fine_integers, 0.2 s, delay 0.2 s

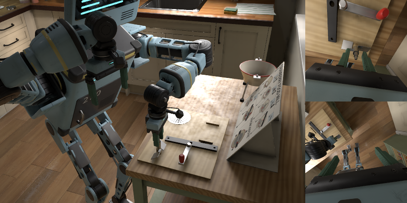R 397 -170 389, 0 0 -100, 0 -100 0, 110. L 415 21 81, 0 0 -100, 34 -94 0, 37. Base. Camera 1018 -642 853, -57 61 -55, 75 67 -4
39706,-17016,38871,-31411,5,-13,11000,41522,2071,8061,-30921,-5461,-82,3670,0,0,0

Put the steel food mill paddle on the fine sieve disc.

39707,-17009,38870,-31411,4,-11,11000,41502,2061,5681,-30935,-5464,-100,3670,-5,-2,1
